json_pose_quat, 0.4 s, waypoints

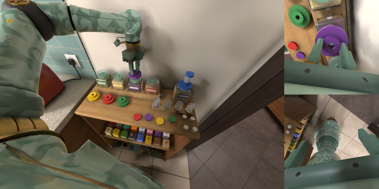R 299 -340 324, 0 -1 -100, -49 -87 1, 110. L 525 277 163, -1 0 -100, 99 -15 -1, 36. Base. Head 27 48. Camera 147 36 464, 59 31 -74, 46 -89 0
{"right": {"position": [0.299, -0.340, 0.324], "rotation": [0.006, 0.968, -0.251, 0.002], "gripper": 0.110}, "left": {"position": [0.525, 0.277, 0.163], "rotation": [0.001, -0.757, -0.654, 0.002], "gripper": 0.036}, "base": [0.000, 0.000, 0.000], "head": [0.477, 0.838]}

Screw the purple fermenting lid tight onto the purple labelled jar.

{"right": {"position": [0.299, -0.340, 0.323]}, "left": {"position": [0.525, 0.276, 0.148], "rotation": [0.001, -0.757, -0.653, 0.003], "gripper": 0.031}, "head": [0.476, 0.838]}
